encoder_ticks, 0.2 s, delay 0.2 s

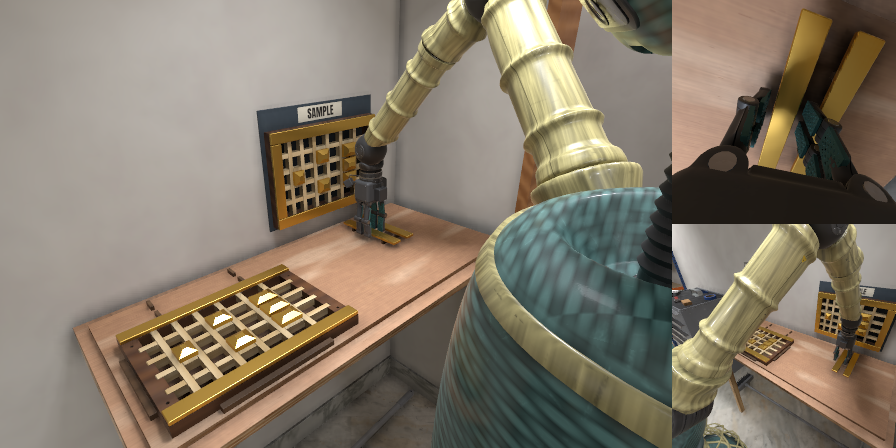R joints 149 28 -19 102 -19 -41 -4, 654 -583 43, 0 0 -100, -22 -98 0, 45. Torso joints 512. Camera 96 336 533, 55 -73 -41, -81 -59 -3
3748,2362,1830,3207,1836,1582,1999,45,512

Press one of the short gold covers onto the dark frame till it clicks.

3748,2362,1830,3207,1836,1581,1999,0,512
